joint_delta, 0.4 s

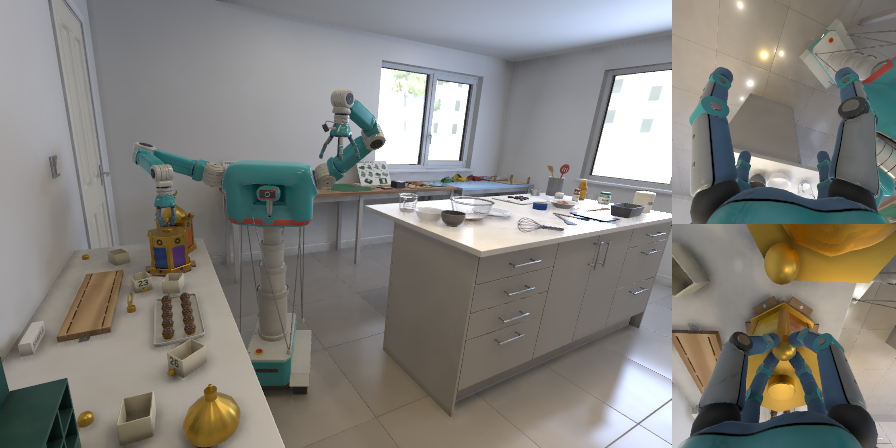R joints 82 105 -80 132 -78 78 152, 315 -397 172, 0 1 -100, 31 95 1, 18, tips 0 -16 122, 16 0 123, 0 16 123, -16 0 122. L joints 137 77 -95 88 -50 114 -47, 377 319 483, 0 0 -100, 0 -100 0, 126, tips 0 73 123, 73 0 123, 0 -73 123, -73 0 123. Torso joints 417. Base. Camera 1714 241 577, -96 5 -27, 4 100 4

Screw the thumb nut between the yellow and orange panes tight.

R508504508499511512505509t500494499i505500500m500505500r495500499
